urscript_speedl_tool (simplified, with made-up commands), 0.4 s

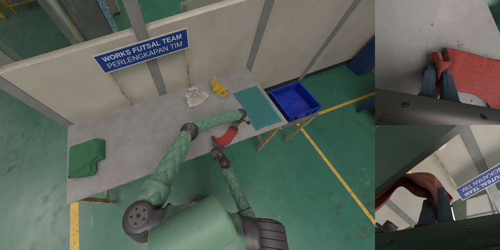R 105 1299 524, -32 -3 95, -88 -37 -31, 4. L 301 1341 646, -9 99 -13, -55 -15 -82, 8. Base. Camera 2160, -8 88 46, 100 9 0

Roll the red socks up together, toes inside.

right: speedl(in_tool([0.011, -0.003, 0.000, 0.00, 0.00, 0.00]), a=5)
right: rq_move(255)
left: speedl(in_tool([0.041, -0.033, -0.016, -0.01, -0.06, 0.40]), a=5)
left: rq_move(236)
set_base([0.000, 0.000, 0.000])
